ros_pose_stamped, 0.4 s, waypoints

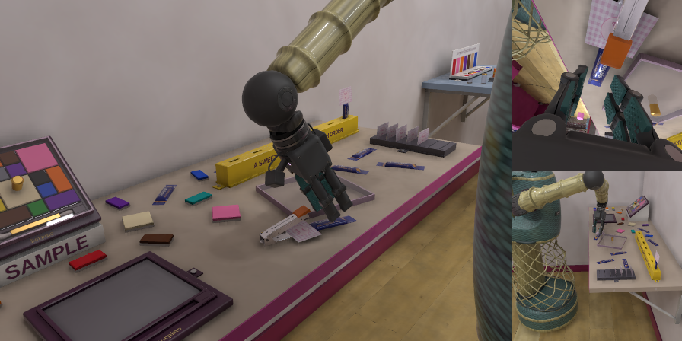R 460 114 50, 1 -49 -87, 100 3 0, 38. Base. Camera -159 508 388, 87 -35 -35, -40 -92 -5
pose: {position: {x: 0.4597, y: 0.1144, z: 0.0503}, orientation: {x: 0.675, y: 0.693, z: -0.175, w: 0.180}}
gripper: {position: 0.0380}
base: {forward: 0.0000, left: 0.0000, turn_left: 0.000}

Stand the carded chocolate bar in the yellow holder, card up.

pose: {position: {x: 0.4597, y: 0.1188, z: 0.0424}, orientation: {x: 0.675, y: 0.693, z: -0.175, w: 0.180}}
